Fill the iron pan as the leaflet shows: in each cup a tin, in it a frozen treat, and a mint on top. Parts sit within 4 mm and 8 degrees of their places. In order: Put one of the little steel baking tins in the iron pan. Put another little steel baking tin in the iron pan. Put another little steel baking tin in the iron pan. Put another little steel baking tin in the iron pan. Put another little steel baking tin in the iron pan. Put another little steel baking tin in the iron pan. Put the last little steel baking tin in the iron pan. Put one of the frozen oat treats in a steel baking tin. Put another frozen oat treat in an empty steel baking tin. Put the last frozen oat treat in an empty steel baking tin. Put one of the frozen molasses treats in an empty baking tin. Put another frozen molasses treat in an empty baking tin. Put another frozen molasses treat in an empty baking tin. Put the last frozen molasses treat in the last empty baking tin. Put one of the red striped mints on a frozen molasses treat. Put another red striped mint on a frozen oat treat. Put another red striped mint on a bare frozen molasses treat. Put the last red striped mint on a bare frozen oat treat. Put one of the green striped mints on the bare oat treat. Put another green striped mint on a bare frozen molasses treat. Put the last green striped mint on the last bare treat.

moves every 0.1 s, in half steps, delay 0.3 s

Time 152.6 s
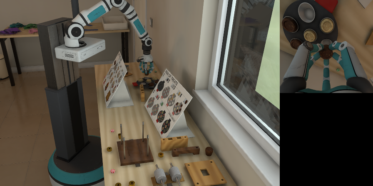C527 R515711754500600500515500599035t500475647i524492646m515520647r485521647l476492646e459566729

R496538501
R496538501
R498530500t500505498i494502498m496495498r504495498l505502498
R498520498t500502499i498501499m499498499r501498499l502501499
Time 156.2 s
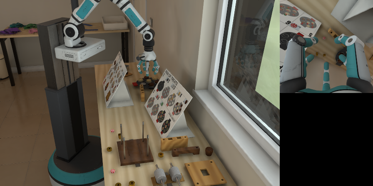C527 R516675665500600500515499599083t500451647i547485647m529540647r471540647l453485647e443542683

R498488468
hold
R497498496500500500500
hold
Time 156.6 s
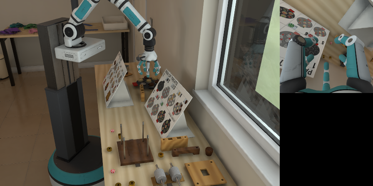C527 R516669648500600501515499599083t500451647i547485647m529540647r471540647l453485647e441542677

hold
B501499500
B505495500
B512488500
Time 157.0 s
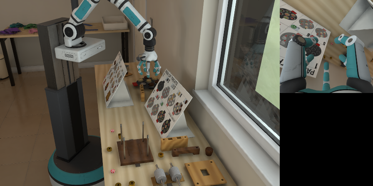C527 R516668646500600500515500599083t500451647i547485647m529540647r471540647l453485647e441542676

B518481500
B524475500
B530469500
B536464500
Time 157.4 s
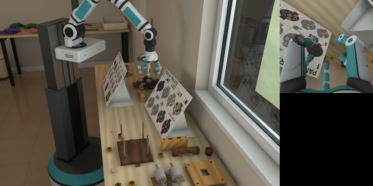C527 R517668643500600500515500599083t500451647i547485647m529540647r471540647l453485647e443543673

B540460500
B543456500
B546453501
B548451501
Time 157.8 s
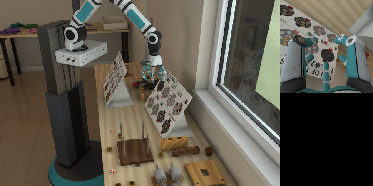C527 R524668624500600500515500599083t500451647i547485647m529540647r471540647l453485647e448543656

B549450500
B550449500
B550450500
B548451500
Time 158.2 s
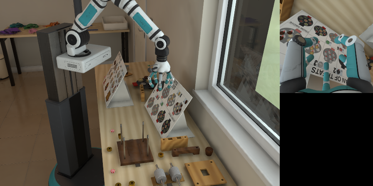C527 R533668597500600500515500599083t500451647i547485647m529540647r471540647l453485647e457543630

B545454500
B542457500
B538461500
B534465500
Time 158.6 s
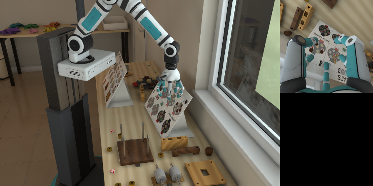C527 R543668569500600500515500599083t500451647i547485647m529540647r471540647l453485647e467542602

B529471500
B523477500
B516483500
B510490500
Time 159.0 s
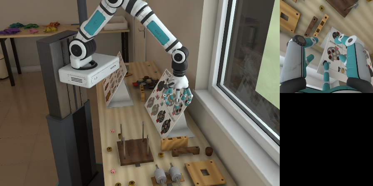C527 R550668548500600500515500599083t500451647i547485647m529540647r471540647l453485647e474542580

hold
hold
hold
hold
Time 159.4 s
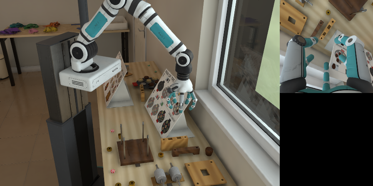C527 R553668539500600501515499599083t500451647i547485647m529540647r471540647l453485647e478542569

hold
hold
hold
hold
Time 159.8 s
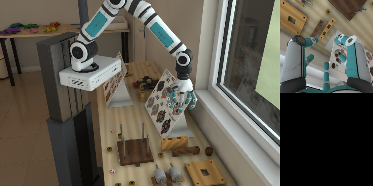C527 R553668540500600500515500599083t500451647i547485647m529540647r471540647l453485647e478542569

R503506495
R514518487
R530536478
R543550469
R553562466
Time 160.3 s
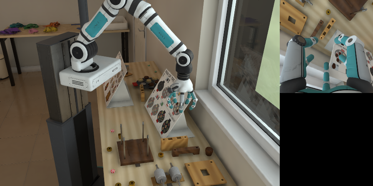C527 R553669539500600500515500599083t500451647i547485647m529540647r471540647l453485647e479543569

R558568463
R558572463
R556574461
R554578463
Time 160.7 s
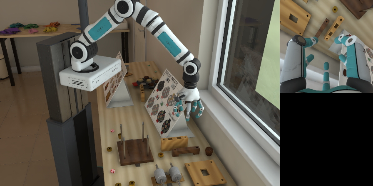C527 R562679534499600501515500599083t500451647i547485647m529540647r471540647l453485647e488553564

R551580466
R543578471
R534570475
R521552484
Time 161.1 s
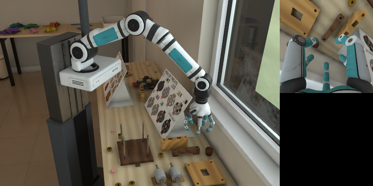C527 R575696526499600501515499599083t500451647i547485647m529540647r471540647l453485647e500573558

R511532492
R504514497
hold
hold
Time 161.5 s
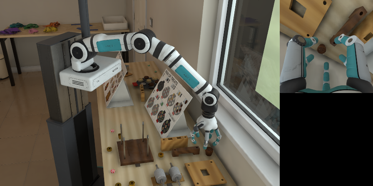C527 R583711521499600501515499599083t500451647i547485647m529540647r471540647l453485647e505591555

hold
R502506498t500501500i499501500m499499500r501499500l501500500
R507518497
R514528497
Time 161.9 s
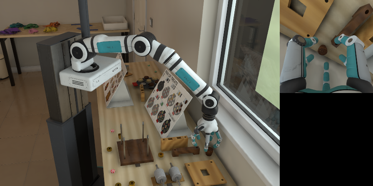C527 R584713521500600500515500599083t500451647i547485647m529540647r471540647l453485647e506593555

R516534497
R510536498
R502534500
R498522498
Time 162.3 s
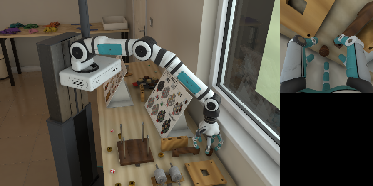C527 R586717520500600500515500599081t500451647i546485647m529539647r472539647l454485647e507599555

R496514499t500503500i498500500m499499500r502498500l502501500
R498506498t500506500i494502500m497496500r504495500l505502500
Rt500509500i491503500m495493500r505492500l508503500
Rt500511500i489503500m494491500r506491500l510504500
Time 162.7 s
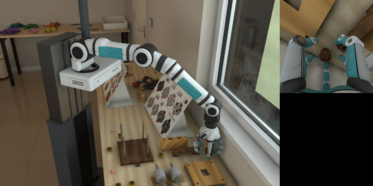C527 R588724520500600500515500599081t500451647i546485647m529539647r472539647l454485647e508607555

Rt500511500i489503500m493491500r507491500l511504500
Rt500511500i489503500m493491500r507490500l511504500
R498500498t500511499i489504499m493491500r507490499l512503499
Rt500508499i489504499m493490500l512503499
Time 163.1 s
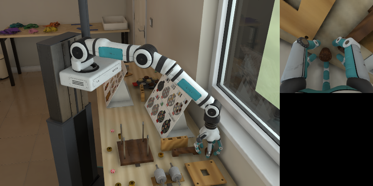C527 R588725520500600500515500599061t500463647i536488647m523532647r478531647l463488647e508608555

Rt500506500i494502500m496494500r504495500l505502500
R496498501t500499500i499500500m497495500r500499500l500501500
Rt500503499i496501498m497497498r503495498l504502498
R496496501t500506497i491503496m495493496r506492495l509503496
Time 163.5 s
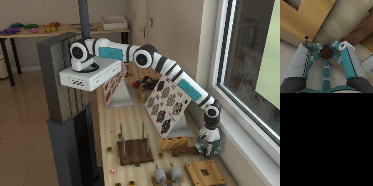C527 R588725520500600500515500599037t500474647i525492647m516522647r484522647l475492647e508609554

R496484501i492503496m496494496
R492468501r505493496
R478440504
R461420509m495495497
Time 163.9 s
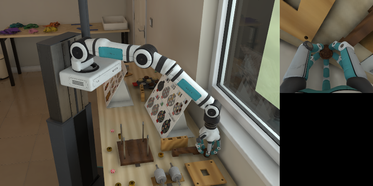C527 R587725520500600500515500599035t500474647i524492647m515520647r485521647l475492647e508608555

R442410517
R427414524
R418422528
R415430532
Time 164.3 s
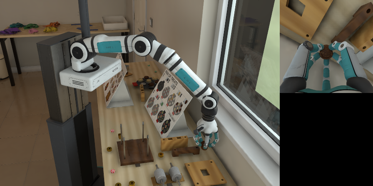C527 R582712522500600500515500599035t500474647i524492646m515520647r485521647l475492647e506593555

R412436541
R411442547
R413450557
R419458566l509502496
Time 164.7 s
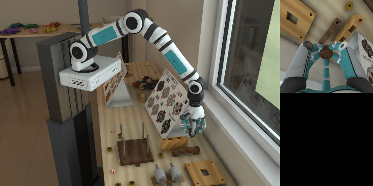C527 R565696528501600500515500599035t500475647i524492646m515521647r485521647l475492647e497567558

R425468579
R433476588
R443486596
R452492601
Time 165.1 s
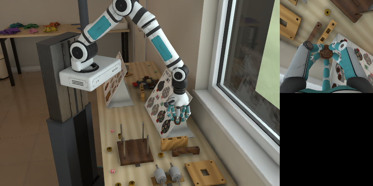C527 R548686541501600500515500599035t500474647i524492646m515521647r485521647l476492647e485549566

R459498605
R463502607
R467504608
R469504608
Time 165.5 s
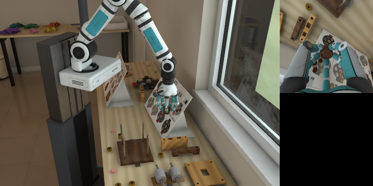C527 R536684562500600500515500599035t500474647i524492646m515521647r485521647l476492647e477540576

R469504608
R471504607
R472504609
R472504609
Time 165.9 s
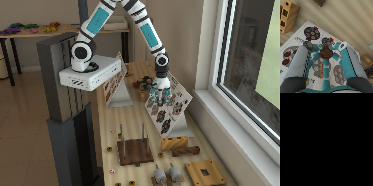C527 R530685586500600500515500599035t500474647i524492646m515521647r485521647l476492647e475537587

R472504609
R472504609
R474504609
R474506611
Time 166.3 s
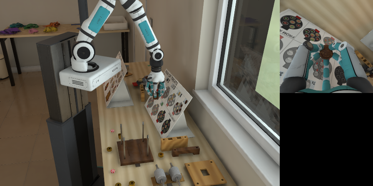C527 R524686609500600499515501599035t500474647i524492646m515521647r485521647l476492647e473536598

R474506611
R476506610
R478506610t500506497i493501497m497494497r504493497
R478508610
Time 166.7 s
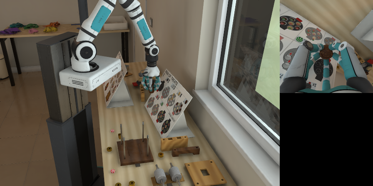C527 R519688633500600499515501599035t500474647i524492646m515521647r485521647l476492647e471537609

R478508610
R478510610
R480512610
R482514609
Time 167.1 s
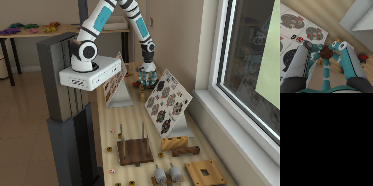C527 R514690656500600499515501599035t500475646i524492646m515520646r485521647l476492647e470541621

R484516611
R486518608
R488520608
R488524608
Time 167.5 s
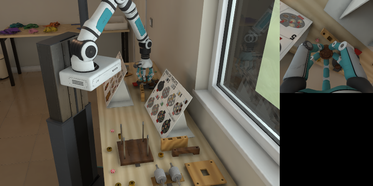C527 R510693680500600499515500599035t500475646i524492646m515520646r485521647l476492647e469547634

R489530606
R493536603i493502497m496495498
R495542593
R497546580
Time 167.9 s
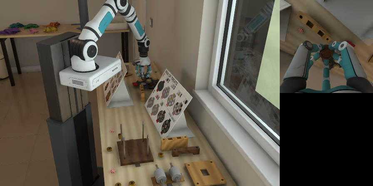C527 R507698704500600499515501599035t500475646i524492646m515520646r485521647l476492647e468557647

R496540554
R497530529
R500514510
hold
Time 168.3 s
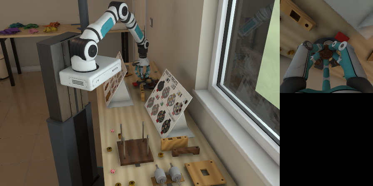C527 R506708723500600499515501599035t500475646i524492646m515521647r485521647l476492646e468573658

hold
hold
hold
hold
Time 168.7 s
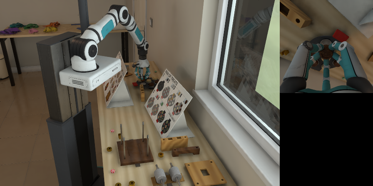C527 R506711726500600500515500599035t500475646i524492646m515521647r485521647l476492646e468578661

hold
R501498496
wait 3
R498508498
R498518498
R498532498
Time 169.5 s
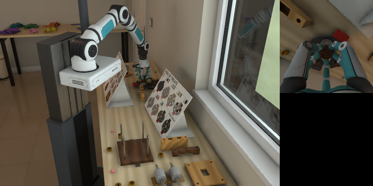C527 R507711725500600500515500599035t500475646i524492646m515521647r485521647l476492646e468578661

R500540500
R500540498
R500532498t500504499i495502498m496496498r503495498l507501498
R497520496t500501499i498501499m499499499r501498499l502500499
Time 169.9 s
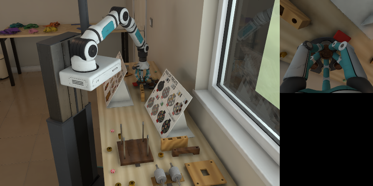C527 R507716726500600500515500599035t500475646i524492646m515521647r485521647l476492646e469581662

R498510498t500499500i501500500m501500500r500501500l499500500
R500504498m501501500
R500502498t500499500r500501500
R500500498i501499500m501501500r499501500l499500500
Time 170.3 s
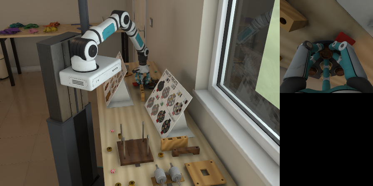C527 R506722726500600500515500599036t500474646i524492647m515521647r484521647l475491647e470586663

Rt500497500i503499500m502502500r498502500l497499500
Rt500497500i504498500m502503500r498503500l496498500
Rm502503500
R500496498t500498500l498500500
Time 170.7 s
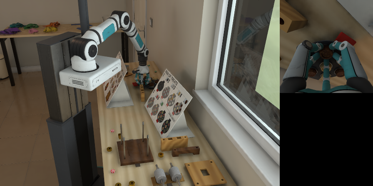C527 R507723726500600500515500599040t500472647i526491647m517522647r484523647l474491647e470587663

R500486500i501500500
R502472502t500502500i498501500m498498500r502497500l502501500
R509452517t500505500i495502500m496495500r503495500l505502500
R518440533i495502500l505502500
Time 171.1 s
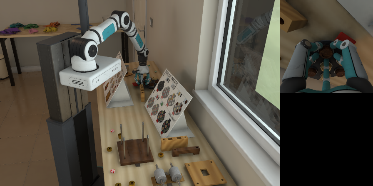C527 R507723726500600500515500599046t500469647i529490647m519525647r482525647l470490647e470587663

R526442552t500503499i496502498m497496498r503495498l505502498
R529458558t500506498i492503496m495493496r506492496l509503496
R523474549t500501500i499500500m499500500r500500499l501500500
R514486532m501502501r499502501
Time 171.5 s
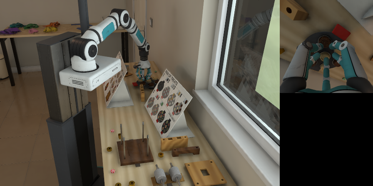C527 R509712731500600500515500599037t500473647i525491647m516521647r484521647l474492647e469584663

R507492513i503499502
R500496502r499502501
hold
hold
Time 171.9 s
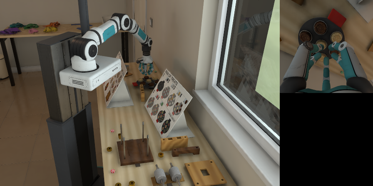C527 R514708741500600500515500599033t500475646i523492646m514520646r486519646l477493646e470591665

hold
B497502500
B491506500
B484510500
B477514500
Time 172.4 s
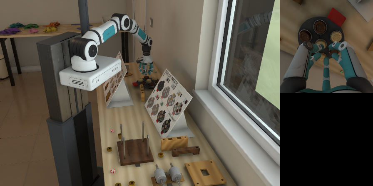C527 R514708741500600500515500599034t500475646i524492646m515521646r485521646l476492646e470591665

B471517500
B467520500
B464522500
B461524500
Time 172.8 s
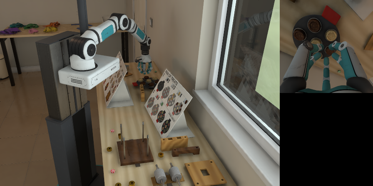C527 R510708747500600500515500599034t500475646i524492646m515521646r485521646l476492646e466592671

B459525500
B458525500
B459525500
B460524500
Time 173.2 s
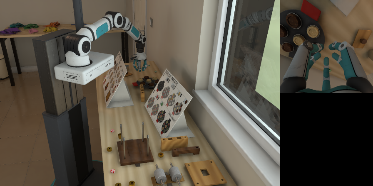C527 R500708761500600500515500599034t500475646i524492646m515521646r485521646l476492646e456592686

B463522500
B467520500
R501496496500500500500 B472517500
B478514500
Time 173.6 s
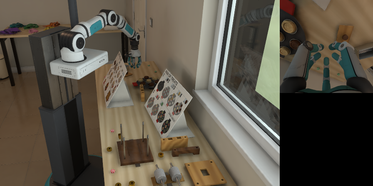C527 R489708779500600500515500599034t500475646i524492646m515521646r485521646l476492646e445591703

R501498496 B484510500
B490506500
hold
hold
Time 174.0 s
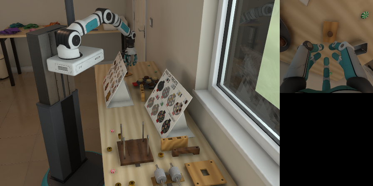C527 R481708791500600500515500599034t500475646i524492646m515521646r485521646l476492646e437591715

hold
hold
hold
hold
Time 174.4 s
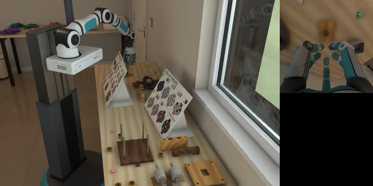C527 R479708793500600500515500599034t500475646i524492646m515521646r485521646l476492646e435591717

hold
hold
R488496492
R471496487
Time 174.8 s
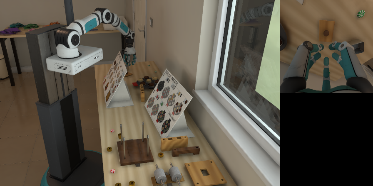C527 R480708793500600500515500599034t500475646i524492646m515521646r485521646l476492646e435592717

R447494479
R427492469
R411492462
R405494459
